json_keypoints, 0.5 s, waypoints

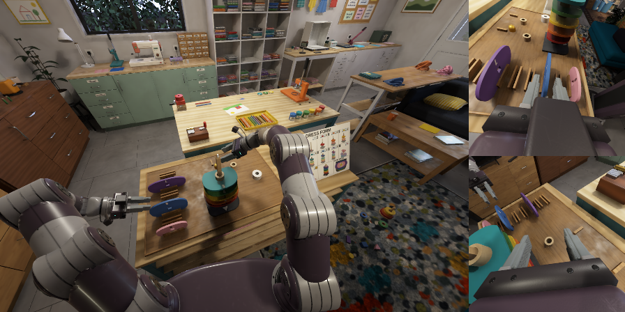R 601 -39 215, 20 79 -58, 97 -25 -1, 66. L 426 316 131, 20 -87 -45, -97 -22 0, 30. Base. Camera 25 -10 757, 71 -11 -69, -14 -99 0
{"right": {"points": [576.9, -134.0, 284.4, 558.9, -28.5, 215.1, 642.3, -50.3, 213.9]}, "left": {"points": [401.7, 420.0, 185.5, 401.3, 310.1, 131.4, 449.7, 321.2, 131.3]}, "base": [0.0, 0.0, 0.000]}

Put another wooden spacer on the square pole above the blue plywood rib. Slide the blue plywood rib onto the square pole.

{"right": {"points": [604.8, -68.5, 143.3, 564.1, 24.9, 66.6, 650.2, 22.4, 66.2]}, "left": {"points": [401.7, 411.7, 174.6, 401.4, 301.9, 120.3, 449.8, 313.1, 119.9]}, "base": [0.1, 0.0, 0.000]}
